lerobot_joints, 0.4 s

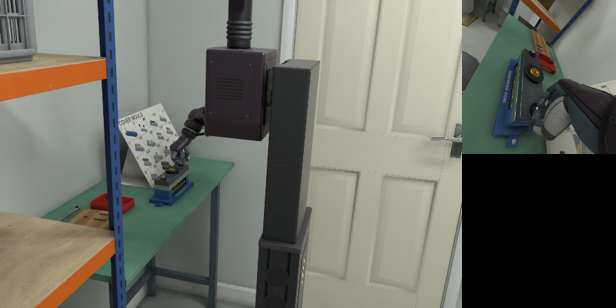R joints 21 62 -33 51 114 -68 -99, 395 -457 93, -1 0 -100, 50 87 0, 3, tips 15 28 89, 15 51 91, 6 36 60, -8 34 54, -18 33 49. Torso joints 810. Base. Camera -247 1107 663, 25 -92 -30, -96 -28 4
{"j1.pos": 21.2, "j2.pos": 61.7, "j3.pos": -32.8, "j4.pos": 50.7, "j5.pos": 113.9, "j6.pos": -67.8, "j7.pos": -98.6, "grip.pos": 3, "thumb_x.pos": 14.7, "thumb_y.pos": 28.3, "thumb_z.pos": 89.1, "index_x.pos": 15.2, "index_y.pos": 50.8, "index_z.pos": 91.1, "middle_x.pos": 5.6, "middle_y.pos": 36.4, "middle_z.pos": 60.2, "ring_x.pos": -8.2, "ring_y.pos": 33.9, "ring_z.pos": 54.1, "little_x.pos": -18.1, "little_y.pos": 33.2, "little_z.pos": 48.6, "t1.pos": 810.3, "forward.pos": 0.0, "left.pos": 0.0, "turn_left.pos": 0.0}

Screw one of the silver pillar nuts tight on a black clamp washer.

{"j1.pos": 6.6, "j2.pos": 69.5, "j3.pos": -31.1, "j4.pos": 67.8, "j5.pos": 119.5, "j6.pos": -42.0, "j7.pos": -74.7, "grip.pos": 0, "thumb_x.pos": 14.9, "thumb_y.pos": 29.2, "thumb_z.pos": 89.1, "index_x.pos": 15.6, "index_y.pos": 47.6, "index_z.pos": 90.1, "middle_x.pos": 5.6, "middle_y.pos": 36.4, "middle_z.pos": 55.7, "ring_x.pos": -8.2, "ring_y.pos": 33.8, "ring_z.pos": 50.6, "little_x.pos": -17.0, "little_y.pos": 33.2, "little_z.pos": 45.9, "t1.pos": 811.4, "forward.pos": 0.0, "left.pos": 0.0, "turn_left.pos": 0.0}
